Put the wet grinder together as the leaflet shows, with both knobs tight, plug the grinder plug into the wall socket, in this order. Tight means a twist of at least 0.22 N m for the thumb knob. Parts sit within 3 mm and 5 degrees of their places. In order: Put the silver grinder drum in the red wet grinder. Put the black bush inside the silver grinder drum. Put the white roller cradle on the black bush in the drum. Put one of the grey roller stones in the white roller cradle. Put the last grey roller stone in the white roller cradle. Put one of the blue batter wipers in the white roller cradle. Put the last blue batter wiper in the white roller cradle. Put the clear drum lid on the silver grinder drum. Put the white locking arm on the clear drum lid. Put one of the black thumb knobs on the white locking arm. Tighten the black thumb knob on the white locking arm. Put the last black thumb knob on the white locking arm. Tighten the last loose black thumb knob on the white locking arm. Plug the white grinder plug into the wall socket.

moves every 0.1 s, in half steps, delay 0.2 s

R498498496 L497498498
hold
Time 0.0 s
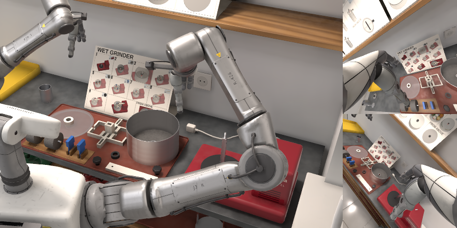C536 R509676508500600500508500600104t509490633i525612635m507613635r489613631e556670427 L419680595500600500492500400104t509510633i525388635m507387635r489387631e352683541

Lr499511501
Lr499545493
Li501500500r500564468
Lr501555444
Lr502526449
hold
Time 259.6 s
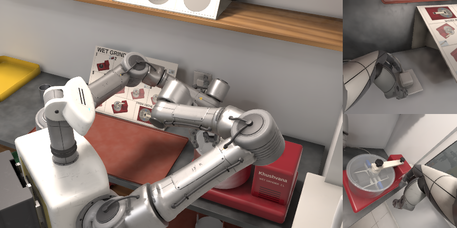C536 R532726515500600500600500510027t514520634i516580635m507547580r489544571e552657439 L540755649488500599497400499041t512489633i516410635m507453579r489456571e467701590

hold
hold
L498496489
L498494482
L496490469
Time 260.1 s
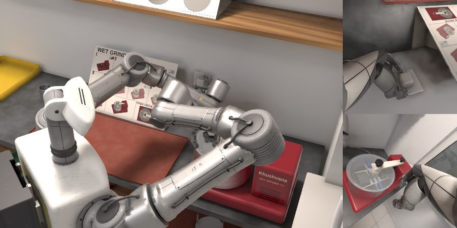C536 R532726515500600500600500510027t514520634i516580635m507547580r489544571e552657439 L540755649488499599497400499041t512489633i516410635m507453580r489457571e467701590

L494486458
L488482452
L479476451
L463466454
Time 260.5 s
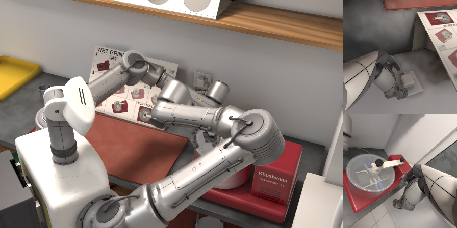C536 R532726515500600500600500510027t514520634i516580635m507547580r489544571e552657439 L539754643488500599497400499041t512489633i516410635m507453580r489457571e466699590

L448456459499498502500
L436448466e455456518
L429444470e450454518
L434446476502498501500e452458514
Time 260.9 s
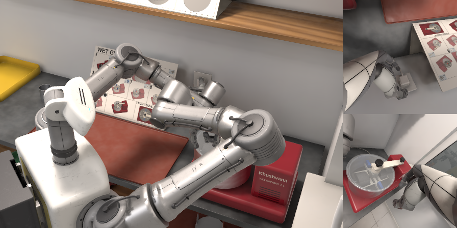C536 R532726515500600500600501510027t514520634i516580635m507547580r489544571e552657439 L532747634489500599498400499041t512489633i516410635m507453580r489457571e460692594

L444454480e459470512
L461468487
L478480493
L489490498
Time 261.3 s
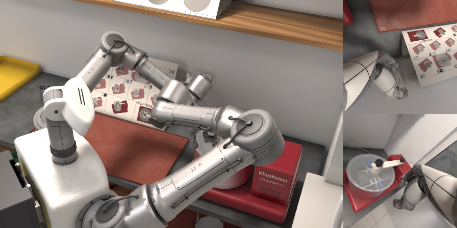C536 R532726515500600500600500510027t514520634i516580635m507547580r489544571e552657439 L519737629489499599498400499041t512489633i516410635m507453580r489457571e448683597

hold
hold
hold
hold
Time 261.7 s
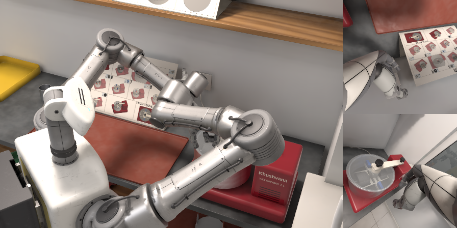C536 R532726516500600500600500510027t514520634i516580635m507547580r489544571e552657439 L516735628488499599498400499041t512489633i516410635m507453580r489457571e445681598

hold
hold
hold
hold
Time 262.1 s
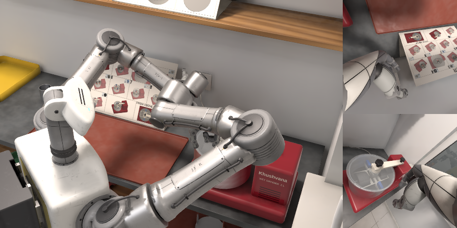C536 R532726515500600500600500510027t514520634i516580635m507547580r489544571e552657439 L516735628488499599498400499041t512489633i516410635m507453580r489457571e446682598

hold
hold
hold
hold
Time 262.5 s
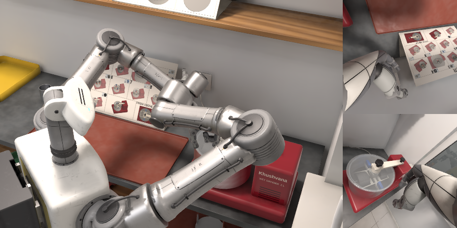C536 R532726515500600500600500510027t514520634i516580635m507547580r489544571e552657439 L516735628488499599498400499041t512489633i516410635m507453580r489457571e446682598

done
